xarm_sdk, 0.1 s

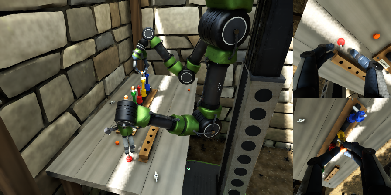R 500 -177 1027, -6 -4 -100, -77 -64 7, 7, tips 0 -13 144, 12 12 146, -12 11 146. L 412 334 885, 0 -1 -100, 57 -82 1, 40, tips 0 29 146, 12 -28 147, -12 -28 147. Base. Camera 133 889 1476, 27 -83 -50, -96 -28 -5
right.set_servo_cartesian([500.5, -176.6, 1027.1, 176.2, 0.4, -50.3])
right.set_gripper_position(49)
right.move_thumb(0.0, -13.0, 143.8)
right.move_index(11.5, 11.6, 146.0)
right.move_middle(-11.5, 11.1, 146.0)
left.set_servo_cartesian([412.4, 334.1, 884.7, 179.7, 0.1, 34.5])
left.set_gripper_position(270)
left.move_thumb(0.0, 29.0, 145.6)
left.move_index(11.5, -28.0, 146.7)
left.move_middle(-11.5, -28.4, 146.6)
base.move(0.0, 0.0, 0.0)

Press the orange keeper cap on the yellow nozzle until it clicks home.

right.set_servo_cartesian([500.4, -176.8, 1027.1, 176.2, 0.4, -50.3])
right.set_gripper_position(0)
right.move_thumb(0.0, 3.8, 136.1)
right.move_index(11.5, -5.0, 138.2)
right.move_middle(-11.5, -4.3, 139.2)
left.set_servo_cartesian([412.5, 337.1, 868.8, 180.0, -0.1, 34.6])
left.set_gripper_position(272)
left.move_thumb(0.0, 29.1, 145.6)
left.move_index(11.5, -28.1, 146.7)
left.move_middle(-11.5, -28.5, 146.7)
base.move(-0.1, 0.1, 0.0)
